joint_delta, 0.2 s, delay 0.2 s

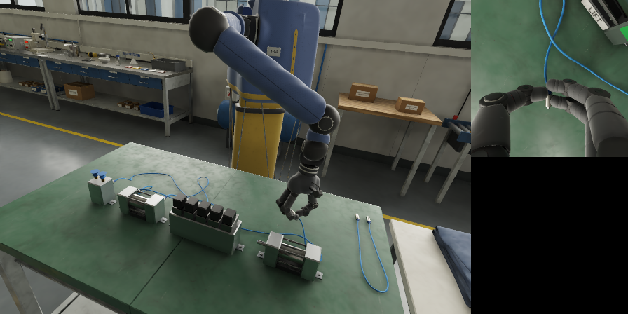R joints 92 20 -121 91 -64 -2 -116, 787 -90 891, 4 -8 -100, 13 -99 8, 0, tips 0 -14 158, 15 4 160, -15 12 160. Torso joints 852. Base. Camera 1445 -451 1473, -87 17 -46, 15 99 8

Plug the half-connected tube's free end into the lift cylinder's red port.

R472536583494467494901500t500523483i500481486m500479487 T502 B500500500
